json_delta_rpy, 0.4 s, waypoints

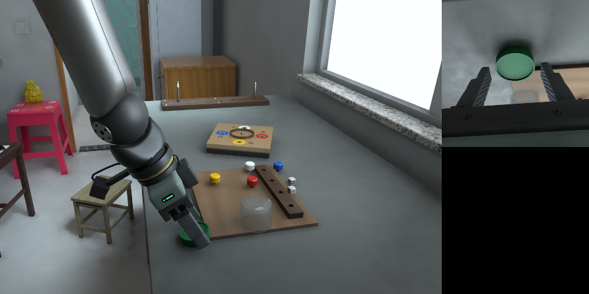R 436 -195 27, 44 -15 -89, 32 95 0, 64. Base. Camera 187 -629 383, 52 76 -39, 83 -56 1

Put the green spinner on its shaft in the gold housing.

{"arm": {"position": {"x": 0.6, "y": 1.8, "z": 4.0}, "grip": 0.39}}
